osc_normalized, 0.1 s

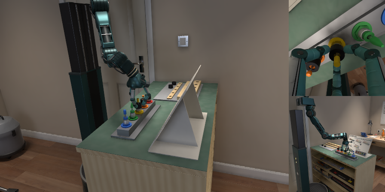R 450 -287 952, 0 -1 -100, -85 -53 0, 36, tips 0 -26 151, 22 13 151, -23 13 151. Base. Camera 905 -1141 1332, -41 85 -33, 91 42 -7

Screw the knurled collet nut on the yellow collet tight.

[0.000, 0.000, 0.000, 0.003, 0.003, 0.332, 0.50, 0.000, 0.000, 0.000, 0.007, 0.002, 0.003, 0.000, 0.000, 0.000, 0.000, 0.000, 0.000]
